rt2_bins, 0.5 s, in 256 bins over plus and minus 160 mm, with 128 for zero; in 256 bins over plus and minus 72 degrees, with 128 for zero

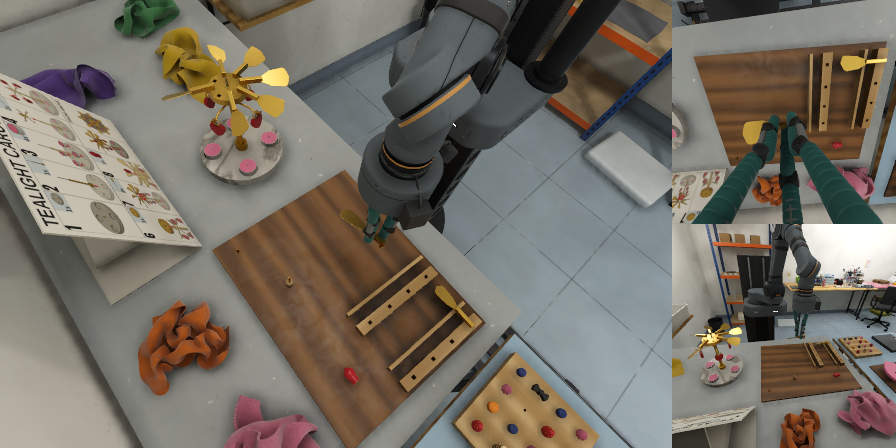R 449 183 157, 1 1 -100, -57 82 0, 15. Base. Camera 708 310 700, -35 -29 -89, -75 66 8

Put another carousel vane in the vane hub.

0 136 29 170 128 128 136 240 128 128 128
